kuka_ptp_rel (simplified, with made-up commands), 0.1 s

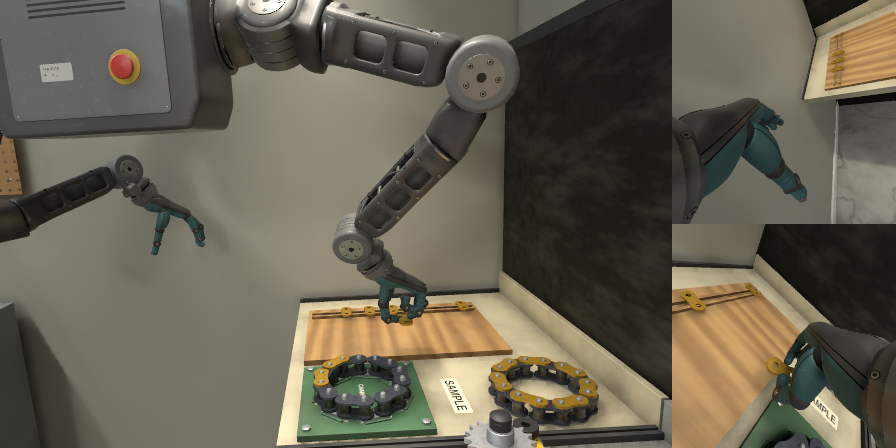R joints -35 76 -40 123 -11 -74 146, 175 -438 81, 3 0 -100, 44 -90 1, 9, tips 18 30 107, 18 63 108, 6 45 63, -10 43 55. L joints -17 21 -17 130 27 -71 -18, 352 121 209, -1 -1 -100, -71 71 0, 96, tips 15 12 123, 21 -106 124, 4 -106 125, -13 -107 122. Torso joints 608. Base. Camera -713 -439 456, 97 14 -18, 14 -99 -5

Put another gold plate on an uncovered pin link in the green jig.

R: PTP_REL {A1 -2.87, A2 0.77, A3 -1.79, A4 0.32, A5 -4.71, A6 0.25, A7 3.12}
R: GRIP(0.0)
